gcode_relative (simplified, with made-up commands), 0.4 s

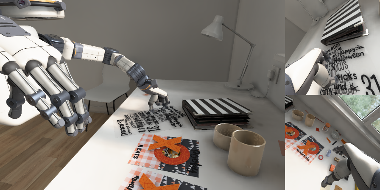R 400 -250 1020, 0 1 -100, 100 0 0, 96, tips 15 -12 123, 21 106 124, 4 106 125, -13 107 122, -28 104 102. L 479 289 780, 0 0 -100, -69 -72 0, 11, tips 17 -28 106, 18 -65 108, 6 -44 67, -10 -42 60, -22 -41 54. Camera 595 -440 1132, -24 91 -34, 97 25 -3

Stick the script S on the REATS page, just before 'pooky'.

T2 G91 G1 X34.8 Y-63.6 Z10.8 A-0.1 B0.1 C-7.7 S8.1
